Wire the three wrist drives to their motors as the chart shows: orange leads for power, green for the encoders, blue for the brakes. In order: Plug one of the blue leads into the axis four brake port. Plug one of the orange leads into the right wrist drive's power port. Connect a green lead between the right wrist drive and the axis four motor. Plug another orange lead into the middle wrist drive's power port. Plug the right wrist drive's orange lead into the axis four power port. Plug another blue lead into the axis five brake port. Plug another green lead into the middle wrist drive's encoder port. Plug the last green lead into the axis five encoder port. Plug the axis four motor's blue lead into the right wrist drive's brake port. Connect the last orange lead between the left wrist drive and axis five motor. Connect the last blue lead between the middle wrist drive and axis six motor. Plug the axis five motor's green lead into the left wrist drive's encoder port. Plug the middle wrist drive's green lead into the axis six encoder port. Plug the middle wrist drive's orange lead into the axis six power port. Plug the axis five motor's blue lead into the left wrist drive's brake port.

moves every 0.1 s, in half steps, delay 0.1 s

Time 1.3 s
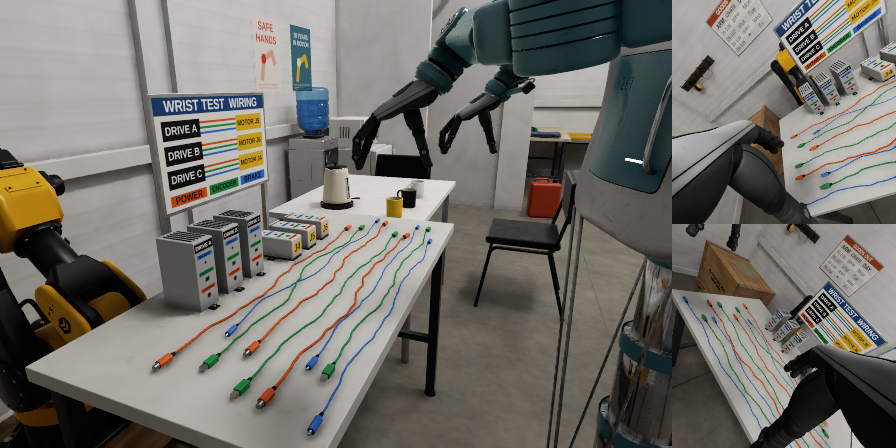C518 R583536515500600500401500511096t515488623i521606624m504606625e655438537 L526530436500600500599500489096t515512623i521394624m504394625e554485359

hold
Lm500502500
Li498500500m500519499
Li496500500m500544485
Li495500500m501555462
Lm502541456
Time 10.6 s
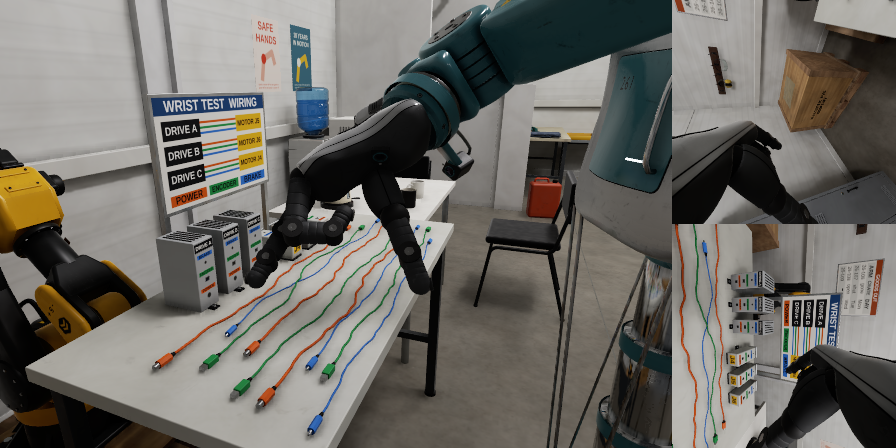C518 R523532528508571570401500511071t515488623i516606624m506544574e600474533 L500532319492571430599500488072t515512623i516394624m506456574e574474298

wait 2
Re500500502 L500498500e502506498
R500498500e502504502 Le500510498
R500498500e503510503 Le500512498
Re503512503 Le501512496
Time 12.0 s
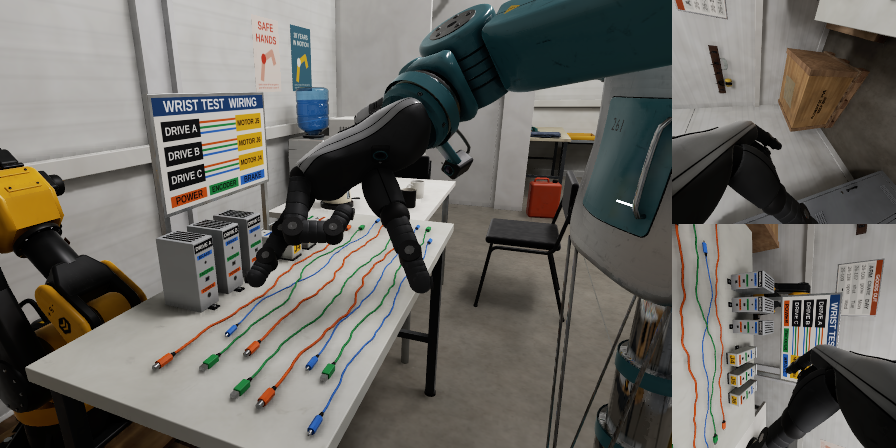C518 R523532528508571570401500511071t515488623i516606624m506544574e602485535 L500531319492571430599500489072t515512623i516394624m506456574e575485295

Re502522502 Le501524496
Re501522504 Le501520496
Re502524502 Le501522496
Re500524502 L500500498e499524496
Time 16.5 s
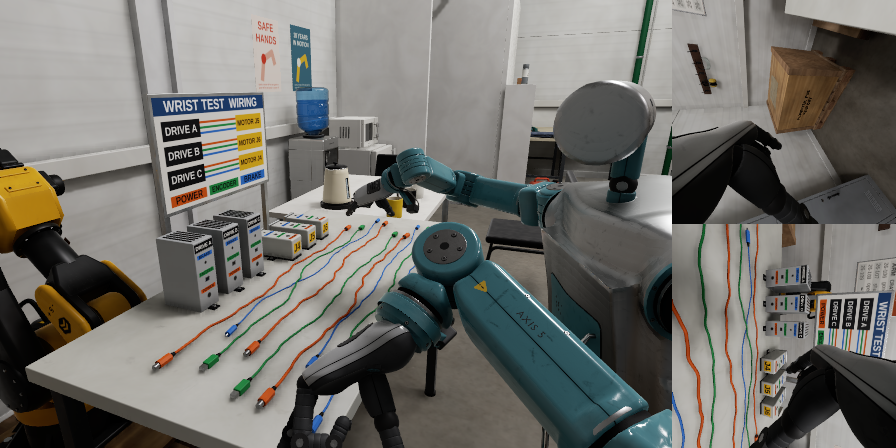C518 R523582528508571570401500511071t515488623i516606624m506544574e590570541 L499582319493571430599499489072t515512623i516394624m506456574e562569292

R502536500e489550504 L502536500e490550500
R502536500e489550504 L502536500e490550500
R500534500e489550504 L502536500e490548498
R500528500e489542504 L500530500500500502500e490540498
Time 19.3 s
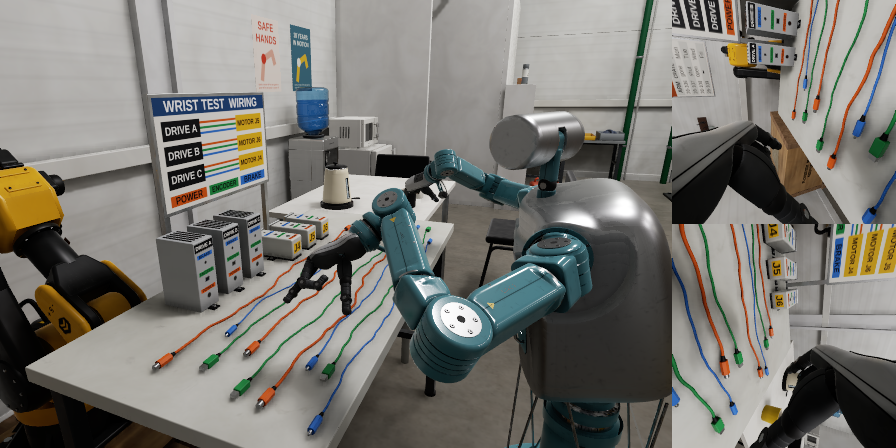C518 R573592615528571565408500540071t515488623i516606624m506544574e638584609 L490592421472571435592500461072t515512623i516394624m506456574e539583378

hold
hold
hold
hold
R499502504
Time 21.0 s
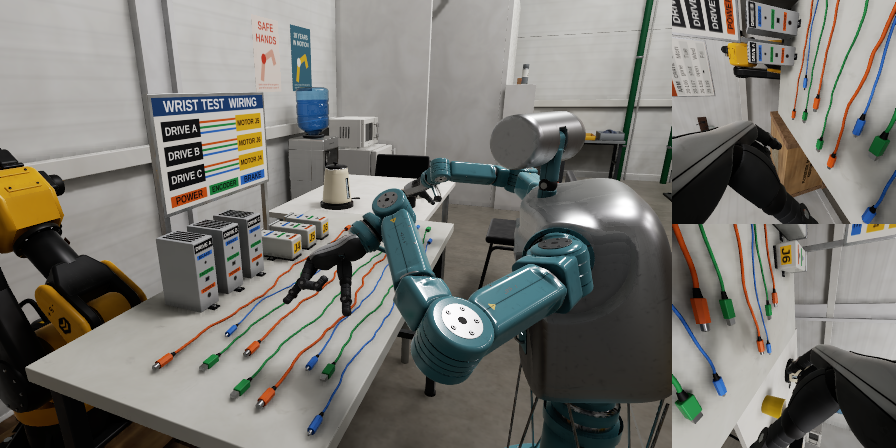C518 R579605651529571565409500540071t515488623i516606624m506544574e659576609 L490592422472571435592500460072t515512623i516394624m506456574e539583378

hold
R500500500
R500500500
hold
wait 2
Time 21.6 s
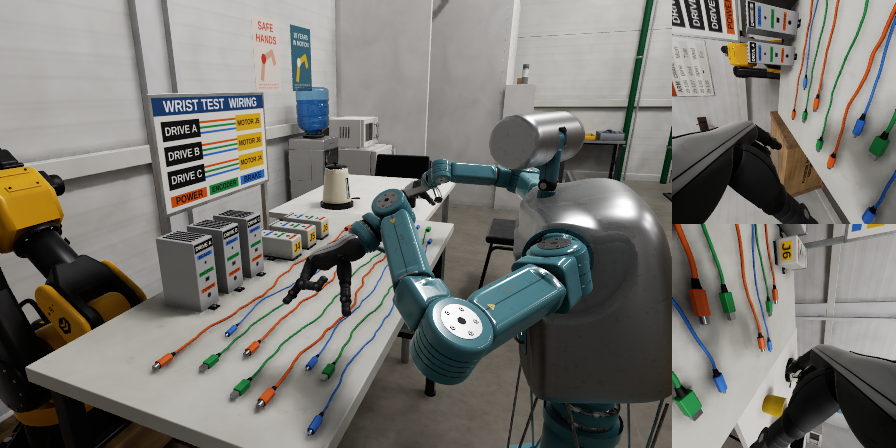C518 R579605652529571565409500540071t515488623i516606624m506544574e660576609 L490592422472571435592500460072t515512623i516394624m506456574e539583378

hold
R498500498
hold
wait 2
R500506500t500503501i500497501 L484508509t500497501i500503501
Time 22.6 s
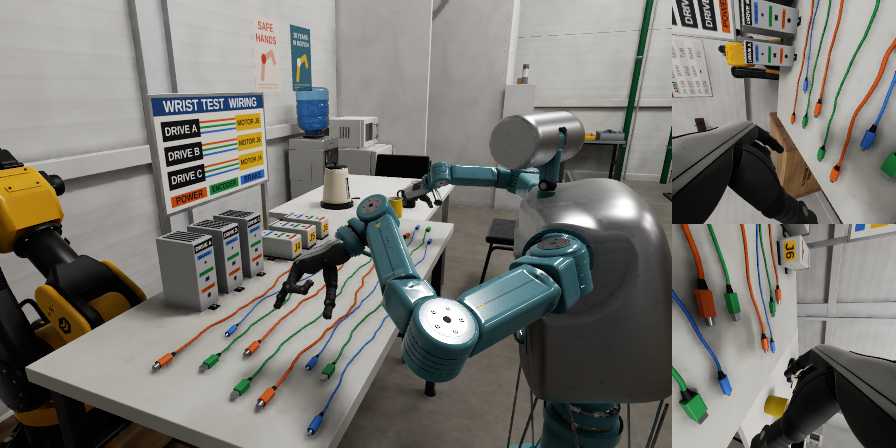C518 R579609652529571565409500540054t515499624i516593625m506544574e660576609 L479598428473571435592499461055t515501624i516407625m506456574e534587385

R500532500t500511492i500486484 L420546548t500489492i500514484
R500532500t501513483i501489484 L420548546t500487483i500511485
R500532500t500510485i501490491 L422552546t501490485i501510491
R500532500t500510490i501490497 L429560542t500491490i501510497e485516550
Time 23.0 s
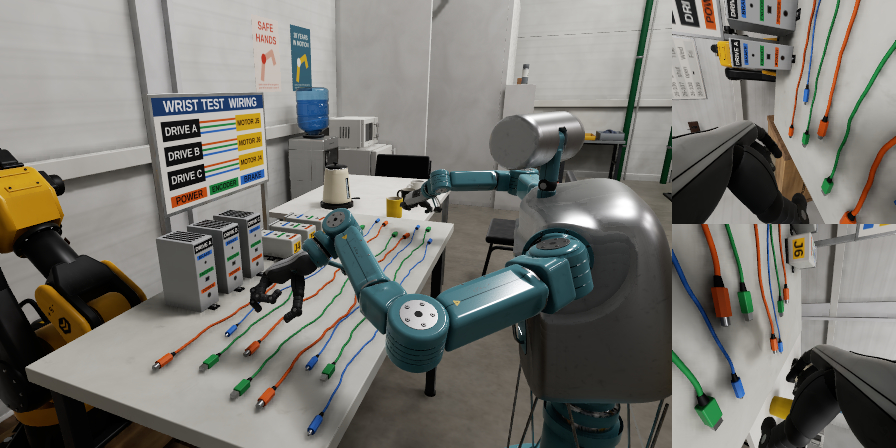C518 R579616652529571565409500540030t517515610i516576608m506544574e660578609 L463608438473571435592499461031t516486610i516424608m506456574e529591397

R500530500t500510497i501490500 L436568537502504502500t501490496i501506499
R500524500t501511499i500495500 L451560528t501490499i501505500
R500518500t500505499i500498499 L467550519t500495498i501507497m500500499
R500510500t501508496i502490495m500500498 L483528511t499503500i500502500m500500501
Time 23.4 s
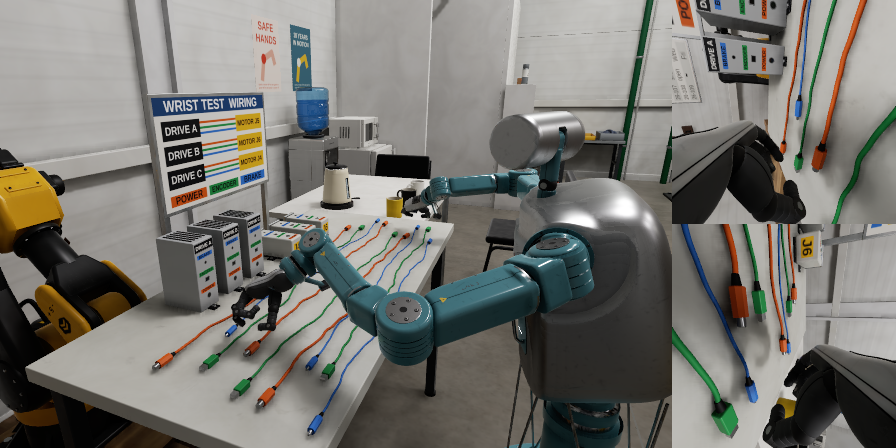C518 R579621652529571565409500540015t517526607i517568608m506544574e660578609 L452620444472571435592500460016t517475606i517432607m506456574e527595405

Rt500497500i500498500m500500501 Lt500501500m500500501
Rt501500501m500500501 Lt500499500i500502500m500500501
Rt500503500i500497500m500500501 Lt501487496i502512495m500500497
Rt501514495i502487494m500500497 Lt501498500i500499500m500500499
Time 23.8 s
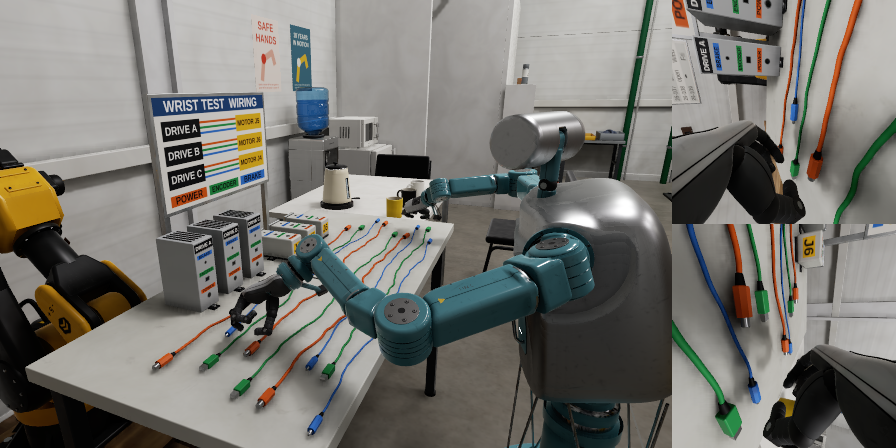C518 R579621652529571565409500540011t517527606i518564607m506544574e660578609 L452621444471571436591500460012t517473605i518437606m506457574e527595406

Rt500501500i500501500m500500499
Rt500496502i499507503m500500501 Lt500504502m500500502
hold
hold
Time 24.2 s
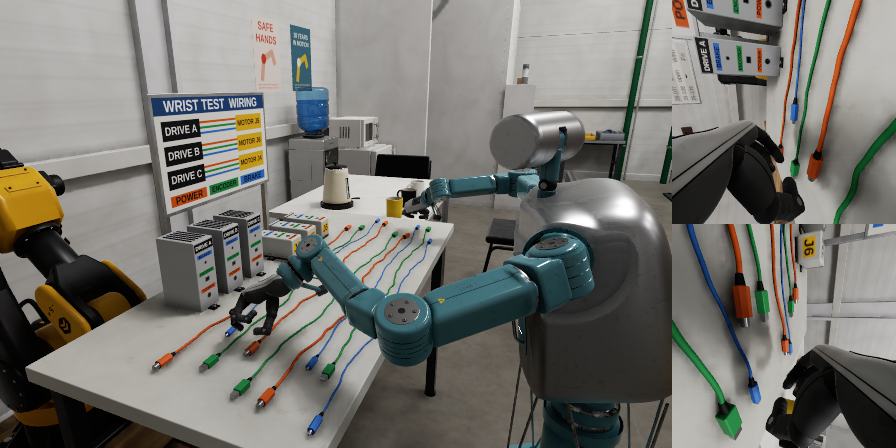C518 R579621652529571565409500540010t517529606i518565608m506543574e660578609 L452621444471571436591500460014t517474606i517432607m506457574e527595405

R509504514 L504520501
R517508526 L508538500
R524512538 L506550499
R526514541 L502546500
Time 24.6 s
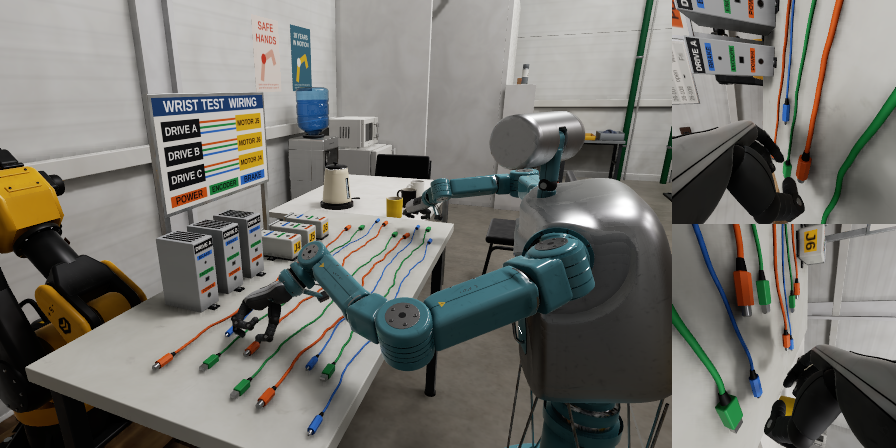C518 R582623656529571565409500540012t517528607i518566608m506543574e662579608 L453628444471571436591500459015t517474606i517432607m506457574e528598405

R520528531 L500534500
R510542512 L500520500
R496540489 L500510500
R488526473
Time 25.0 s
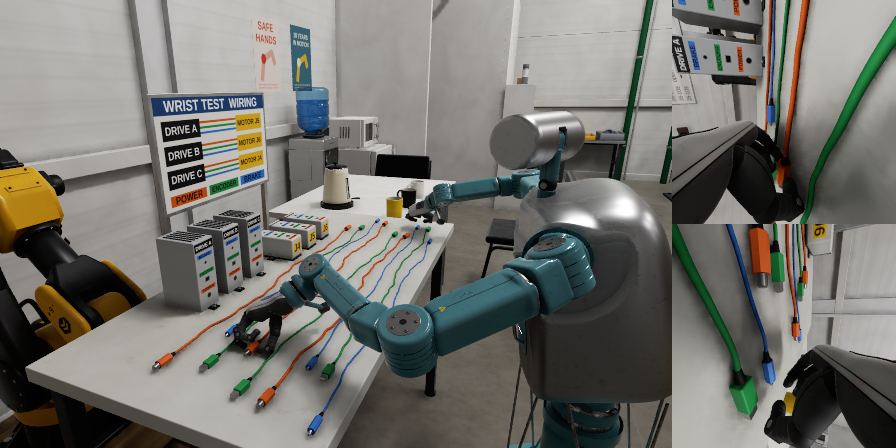C518 R585630660529571565409500540012t517528607i518566608m506543574e663580608 L453632444471571436591500460014t517474606i517432607m506457574e529600405

R483514465 L500502500
R485506466
R489504475
R493504484 Li500500501
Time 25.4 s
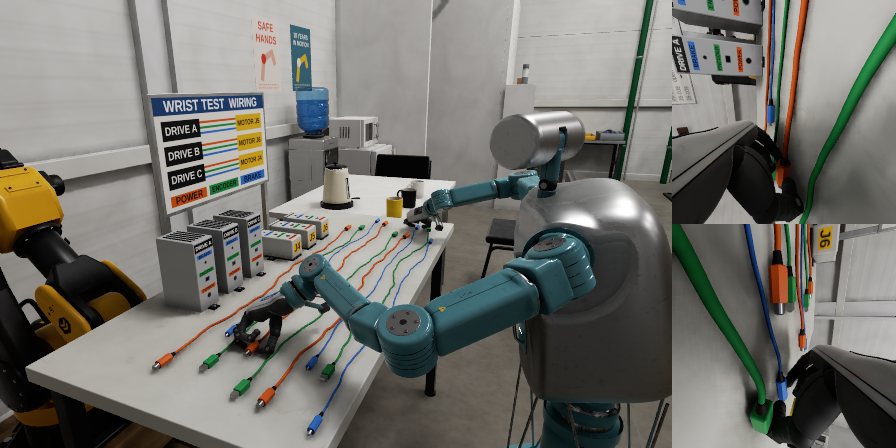C518 R582631653528571565408500540012t517528607i518566608m506543574e661580609 L453632444471571436591500460014t516474606i517432607m506457574e529600405

Lt502501501
R498504498
Rt502500500
hold
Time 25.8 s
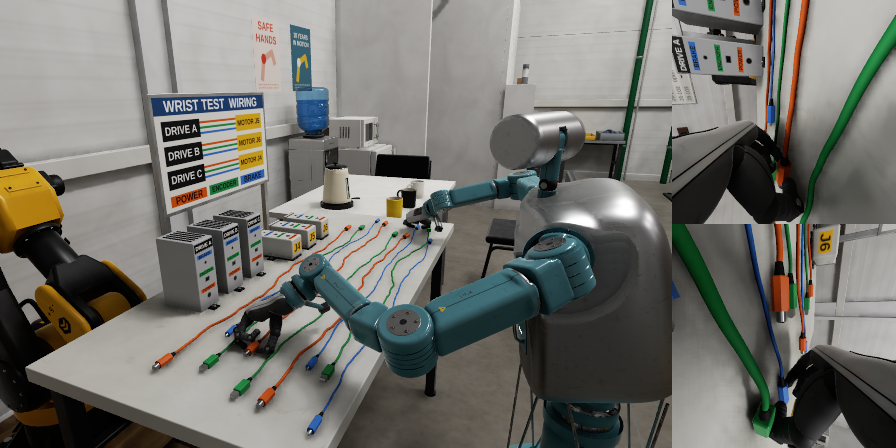C518 R581632652529571565409500540012t516528606i518566608m506543574e661580609 L453632444471571436591500459014t517474606i517432608m506457574e529600405

Rt503500500
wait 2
Rt502505500i500495500 L500500500t501495500i500505500
L500498500
Ri501495500 Li501505500
Ri501494500 Li501505500
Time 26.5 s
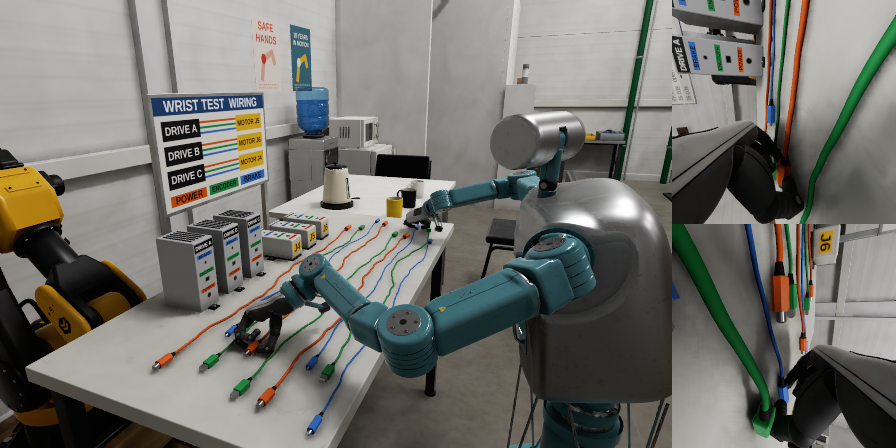C518 R581632652529571565409500540006t516531606i518562608m506543574e661580609 L453632444471571436591500460009t517470606i518436608m506457574e529600405

Li501505500
Rt501502500i500494500 Li500501500
Rt501501499i500497498 Lt500496497i501506496m500500498
Rt502508495i502491494m500500497 Lt501489494i502512493m500500497
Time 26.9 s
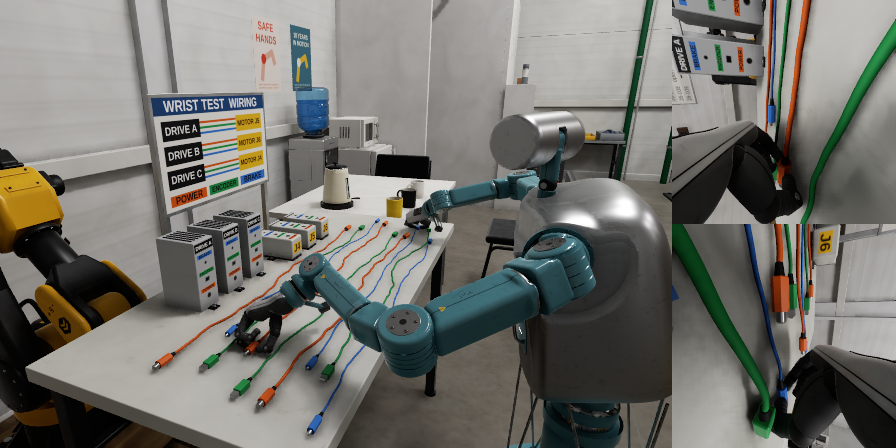C518 R581632652529571565409500540003t517533607i518558609m506543574e661580609 L453632444471571436591500460007t518469607i518439608m506457574e529600405

Rt502515491i503486490 Lt501484491i503516490m500500497
Rt503516490i504484489m500500497 Lt501489495i502513493m500500497
Rt503518490i503482488m500500497 Lt500493496i501509495m500500497
R500500500m500500497 L500496502t500495497i502507496m500500497
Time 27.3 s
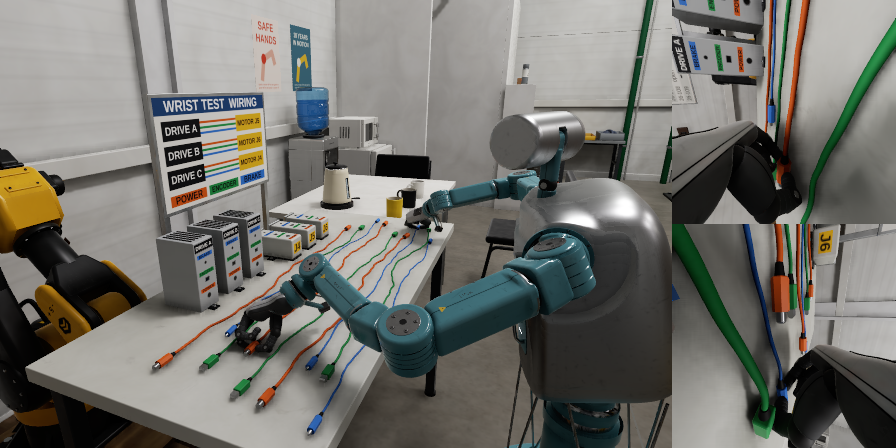C518 R581632652529571565409500540002t517533606i518558608m506544571e661580609 L453632444471571436591500460005t518468606i518440608m506456571e529600405

R500482500498500502500m500500497 L500478502m500500497
R500462500495500503500m500500497 L506458501500502500500m500500497
R496444499489504512500t502514492i502485491m500500497 L526438502500512500500e497472477
R495438497482508518500t502510495i502489494m500500497 L550430505500520498500m500500497e506470456
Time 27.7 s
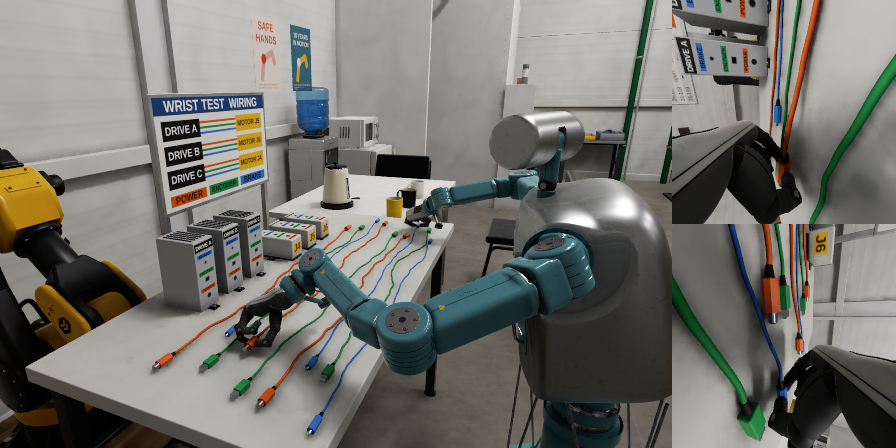C518 R581627652527573563409499541002t517534606i519558608m506544567e662579608 L454626445470571436591500458005t518468606i519439608m506456567e529597403

R490438492477512521500t501508496i501491495m500500497 L570432507500528498500t500495497i501508495m500500497e512474445
R488442489477512521500m500500497 L584442509500532498500t500493496i501510494e517478442
R487444485476510523500m500501498 L590448510500534498500t500491495i501512493m500499498
R489444485476510523500 L590448510501534496500t500489494i502513492
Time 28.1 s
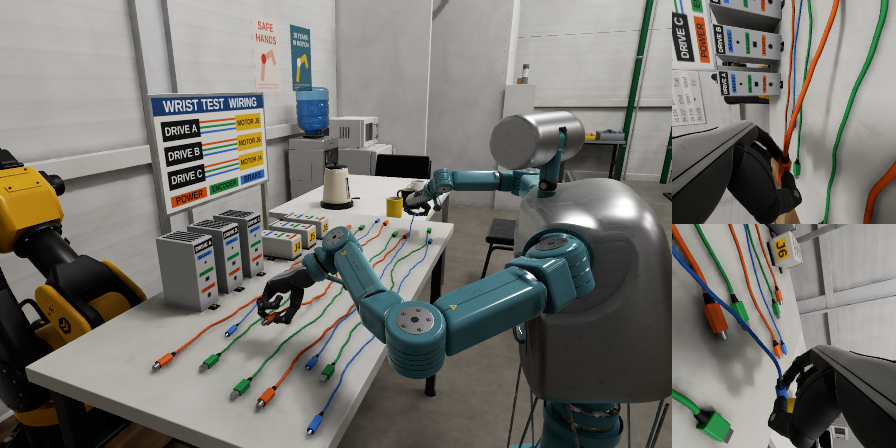C518 R579615650519585548413493548002t517534607i520557609m506544563e663577608 L468613446458571444580500440005t518467606i518439608m506456564e532592391

R491444484476510523500 L590446512501534496500t500487493i503515491
R491448484477510521500 L587448513499534496500t501486492i504516490
R493456486480510518500 L572460510498526498500
R494464488485508513500 L552472504500516498500t502484492i503518490
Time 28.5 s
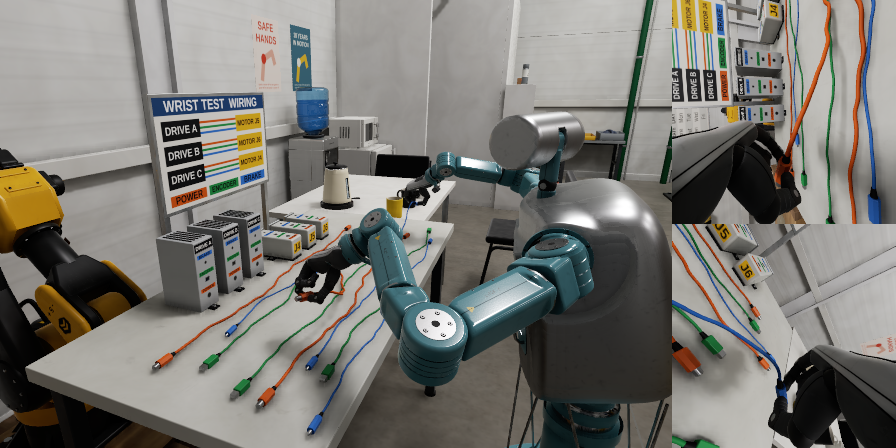C518 R576604645508594532418488556002t517534607i519558609m506545563e664576608 L486602450447572455563499423004t518467605i518440607m506455563e535588384

R495480493492504506500 L529486500i504518490
L512496501500502498500
Lt500487494i503515492
Lt500491496i502511494m500499499
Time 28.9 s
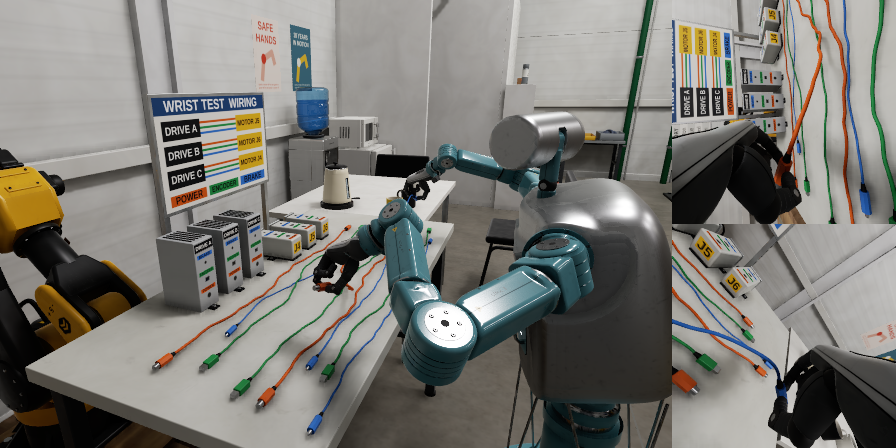C518 R575600644504596527420487559002t517534607i519558609m506545563e663575608 L491600450445572458559499420004t518467606i518441608m506455563e536587383

Lt500493497i502509495
hold
hold
hold
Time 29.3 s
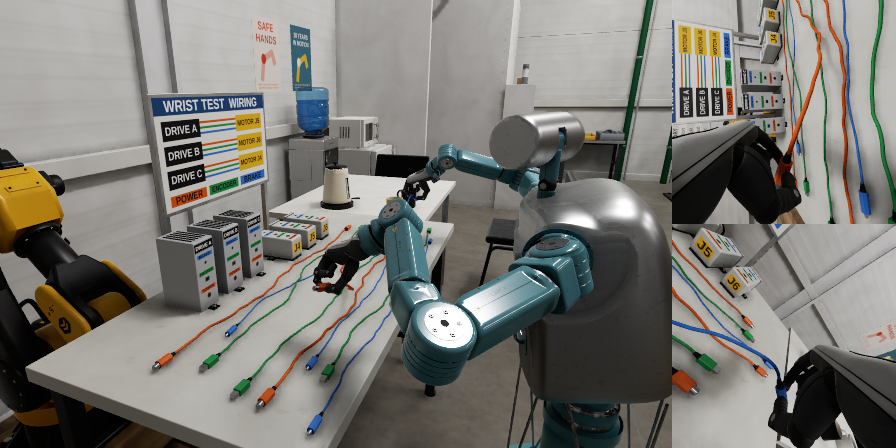C518 R575600644504596527420487559002t517534607i519558609m506545563e663575608 L491600450445572458559499420005t518467606i519440608m506454562e536587383

B504501500
B514500500
B529499499
L495502503 B543499498
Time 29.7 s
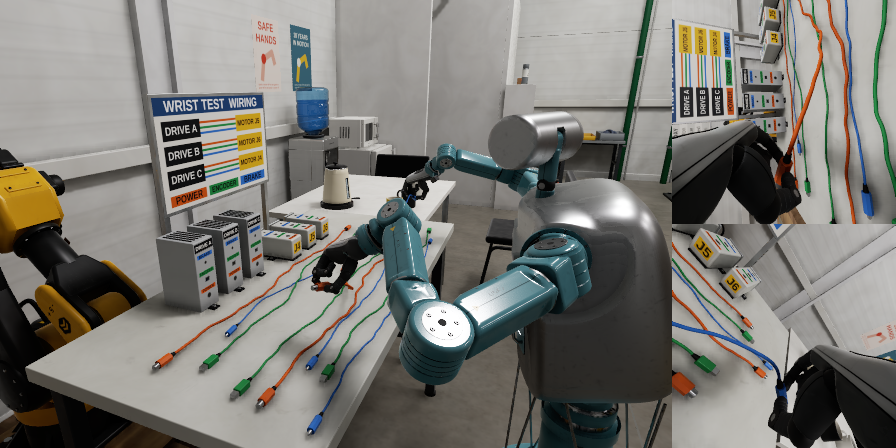C518 R572600645504596528420486559002t517534607i519558609m506545563e658575611 L488599451445572458559499420005t518467606i519440608m506454562e530587385

B553499498
B557499498
B555499498
B548499498
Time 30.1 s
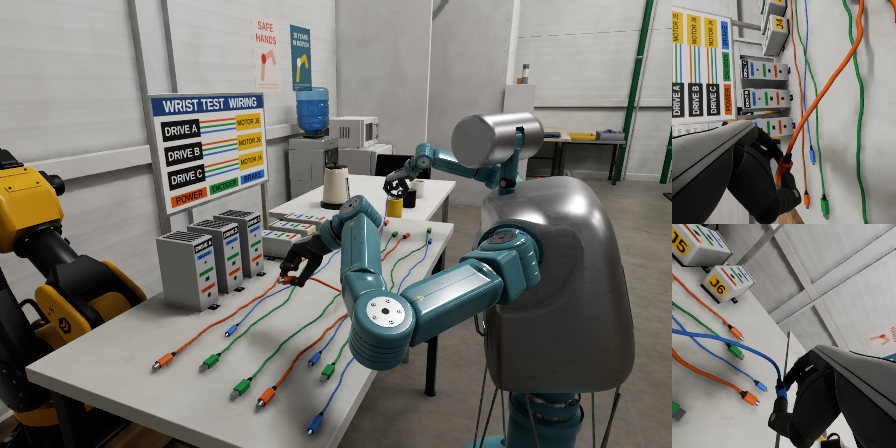C518 R552601656504596527420487559002t517534607i519558609m506545563e637575620 L466600462445572459559499419005t518467606i519440608m506454562e508587396

B537499498
B523500499
B509500500
hold
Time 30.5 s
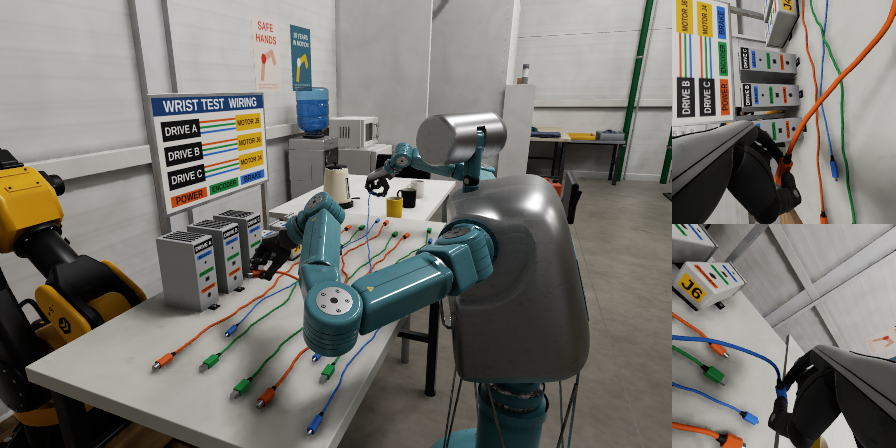C518 R539601662505596527421487560002t517534607i519558609m506545563e627575625 L453600469445573459559498419005t518467606i519440608m506454562e497587401

hold
hold
hold
hold
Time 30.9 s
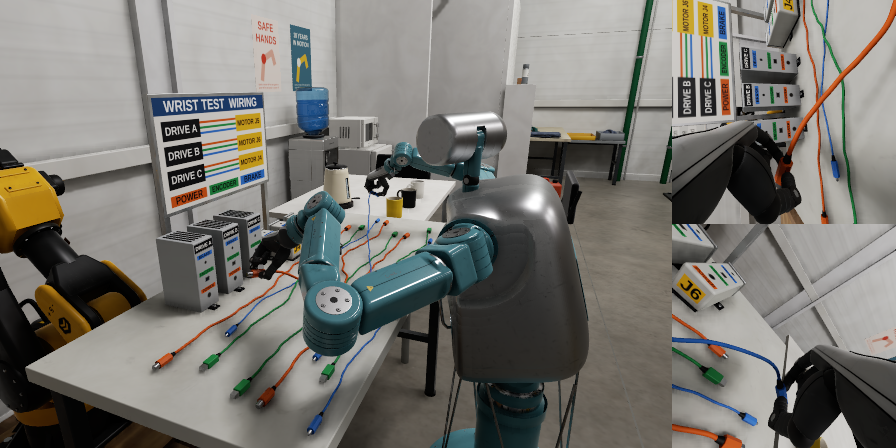C518 R540601662505596527421487559002t517534607i519558609m506545563e627575625 L454599469445572459559499419005t518467606i519440608m506454562e497587401

R498500498 L502500502
R488496481498500502500 L503500513500504500500
R477492458495502505500 L506500528500508500500
R462488432490504510500 L509500543500514498500
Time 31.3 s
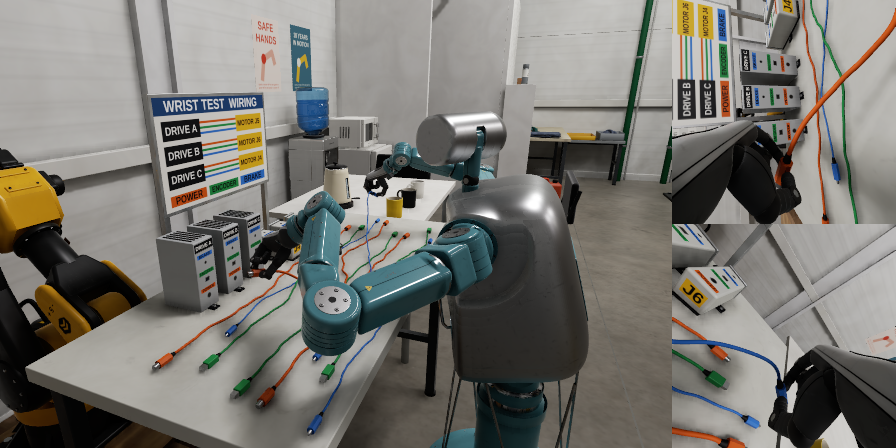C518 R537600658503597526421487560002t517534607i519558609m506545563e626575625 L454599471444572460556499417005t518467606i519440608m506454562e496588403

R454486412487506513500 L513500554500520498500
R450484401482508516500 L514500556500522498500
R450484401482508516500t502509495i501490494 L516500557500524500500
R452484401482508516500t502511494i501488492 L518500555502524500500
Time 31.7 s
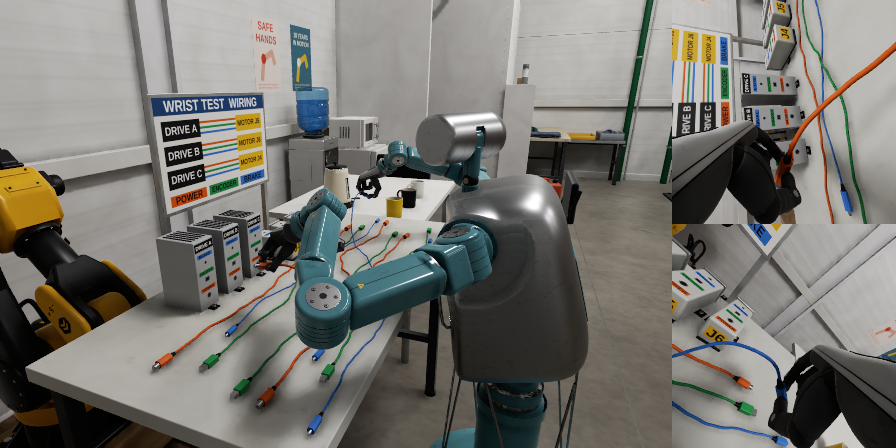C518 R527597638493599515426485566002t517533607i519558609m506545563e618574627 L457600483439573469543498410005t518467606i519440608m506454562e493589409

R453486399482508516500t502513493i502486491e450488503 L518500555502524498500
R451484399482508518500t502515491i503485490e445482500 L518502555500522498500
R450484401482508518500t502517490i504483489 L516504555500524498500
R448486400482506516500t502518489i503482487 L515508553500524498500
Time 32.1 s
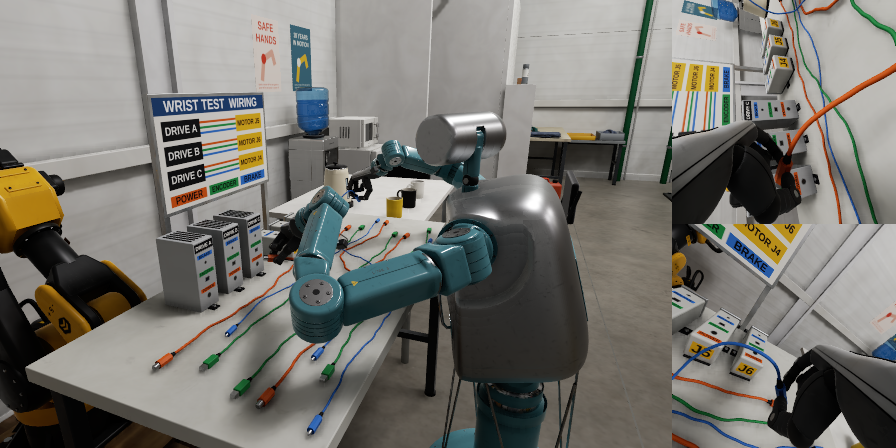C518 R516593617481598503432485572002t518533607i519557609m506545563e607571627 L460600495435574480528498404005t518467606i519440608m506454562e491590416

R446488402482506516500 L513510552502524498500
R441488405482508518500 L511512554502524500500
R439492408480508518500i504482488 L506512555500524500500
R432496411482506518500e419496478 L504514556500522498500
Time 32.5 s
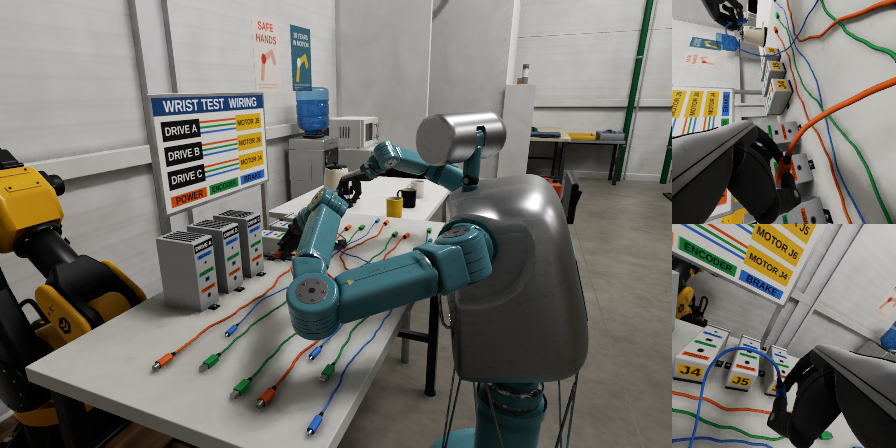C518 R504591596469595492438487577002t518533607i518557609m506545563e590571624 L462602507433574492511498401005t518467606i519440608m506454562e489592421

R427500414482506516500e416496471 L502516556500522498500t501492496i502511494m500500501
R427500416482508516500e416498465 L500516553502524498500t501490495i502512493
R427502416482508518500e417506459 L498516553502524498500t501488494i502514491
R422502419481508520500e422510456 L494516554500524498500t502487493i502515490
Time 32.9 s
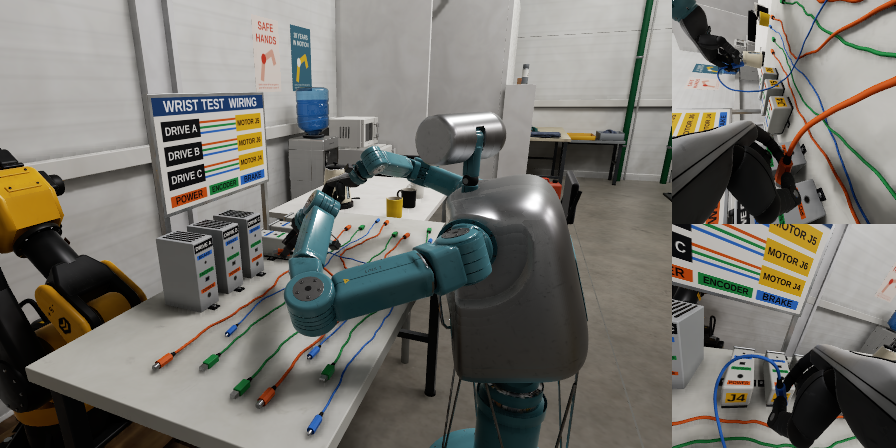C518 R488591578457589482444490582002t518533607i518557609m506545563e572570617 L462606519434575503494499400005t518467606i519440608m506454563e488594427

R417506432481508520500 L490516553500524500500t502485492i502517489
R407514465479508520500 L487516550502524500500t502483491i504518488
R400520498479508522500 L485518548502522498500
R400526533481508522500e479536483 L478520544502522498500
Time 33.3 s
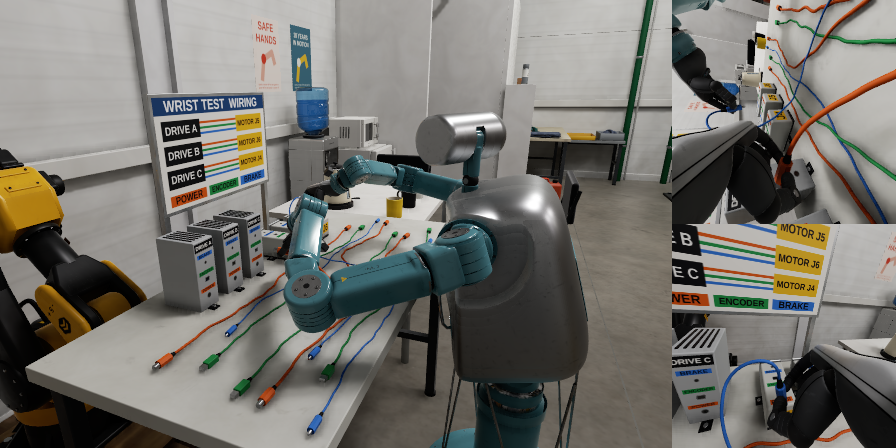C518 R469593569444578472450495586002t518533607i518557609m506545563e560576609 L460609530436576514477499403005t518467606i518441608m506454563e487596434

R407530557481508520500e492534492 L470520542500524500500
R418534574484508517500e497534495 L463522539500522500500
R433538579486506515500e500536498 L460522540500518500500
R461536573492504510500e510528508 L466520533502512498500
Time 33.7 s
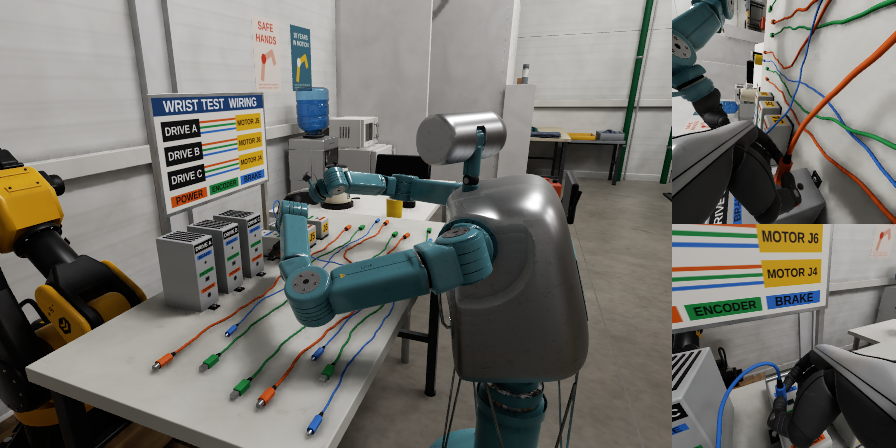C518 R451599581434568467455500589002t518533607i518557609m506545563e558582607 L453614539440576524463499407005t518467606i518441608m506454563e487596440

R488528561496504507500 L476514523502508500500
R502516537499502504500 L487506511
Rt501515491i503485490 Lt501485492i503517489
Rt500510494i502489493m500501499 Lt501489495i503513492m500500499
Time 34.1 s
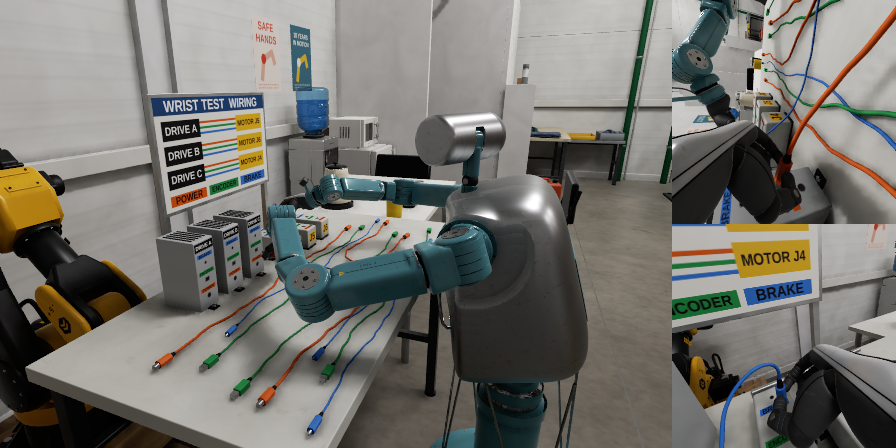C518 R449603589432565466456500590002t518533607i519557609m506545563e560585609 L449616542440576527459500409005t518467606i520441608m506454563e487597444

Rt500508495i502491494 Lt500493497i501509495
hold
L500500500
R500500500 Lm500500501
